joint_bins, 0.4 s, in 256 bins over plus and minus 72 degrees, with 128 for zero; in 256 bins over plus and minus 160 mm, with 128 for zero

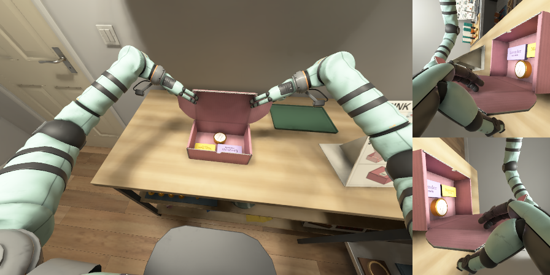R joints 66 51 -34 79 140 -88 -70, 581 -142 188, 43 38 -82, -48 87 14, 62, tips 13 2 105, 18 77 106, 4 77 105. L joints 67 49 -34 77 140 -90 -70, 586 136 187, 43 -38 -82, 49 86 -14, 61, tips 12 -3 104, 18 -77 105, 3 -76 105. Torso joints 241. Base. Head 6 44. Camera 144 9 510, 62 8 -78, 11 -99 -1

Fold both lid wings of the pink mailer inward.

124 136 124 151 96 157 156 178 128 133 128 128 125 128 128 126 128 124 137 122 152 99 159 153 195 128 128 128 128 128 128 128 128 128 128 128 128 128 128 128
